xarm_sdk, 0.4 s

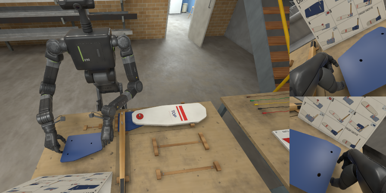R 505 -230 31, 0 21 -98, 100 -1 -1, 32, tips 15 14 124, 15 79 125, 6 44 74, -10 40 66, -21 39 60. L 503 35 32, 0 -21 -98, -100 1 0, 32, tips 15 -14 124, 15 -79 125, 6 -44 75, -10 -41 66, -21 -39 60. Base. Camera 951 248 863, -71 9 -70, 13 99 0
right.set_servo_cartesian([504.7, -229.7, 31.2, -179.7, -11.9, 89.6])
right.set_gripper_position(286)
right.move_thumb(15.0, 14.2, 124.3)
right.move_index(14.8, 79.4, 125.1)
right.move_middle(6.2, 43.6, 74.3)
right.move_ring(-9.9, 40.3, 66.0)
right.move_little(-21.5, 39.0, 59.9)
left.set_servo_cartesian([503.0, 34.8, 31.8, 180.0, -12.1, -90.7])
left.set_gripper_position(284)
left.move_thumb(14.9, -14.3, 124.2)
left.move_index(14.9, -79.1, 125.2)
left.move_middle(6.2, -43.6, 74.5)
left.move_ring(-9.9, -40.6, 66.3)
left.move_little(-21.3, -39.1, 59.6)
base.move(0.0, 0.0, 0.0)

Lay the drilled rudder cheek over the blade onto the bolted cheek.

right.set_servo_cartesian([504.5, -220.9, 31.4, -179.7, -11.9, 89.6])
right.move_thumb(14.8, 13.9, 124.4)
right.move_index(14.5, 79.3, 125.3)
right.move_middle(6.2, 43.9, 74.6)
right.move_ring(-10.7, 40.3, 66.2)
right.move_little(-21.3, 39.1, 59.9)
left.set_servo_cartesian([502.8, 25.9, 31.8, 180.0, -12.1, -90.7])
left.set_gripper_position(288)
left.move_thumb(14.9, -14.5, 124.3)
left.move_index(15.2, -79.4, 125.4)
left.move_middle(6.2, -43.6, 74.8)
left.move_ring(-10.0, -40.7, 66.4)
left.move_little(-20.7, -39.1, 59.5)
base.move(0.0, -0.1, 0.0)
